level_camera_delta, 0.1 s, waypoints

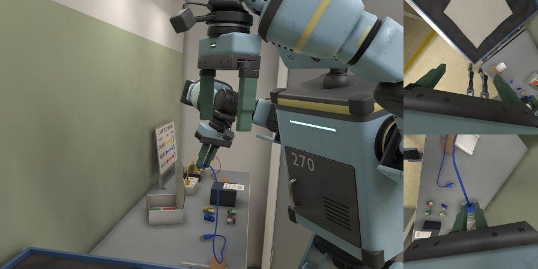R 18 256 1022, -32 94 13, -83 -21 -52, 17. L 36 56 520, 0 100 0, -43 0 90, 110. Base. Camera 542, 1 16 99, 100 -5 0

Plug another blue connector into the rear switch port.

R499500502500500500483 L500499501500500500500 B494486494
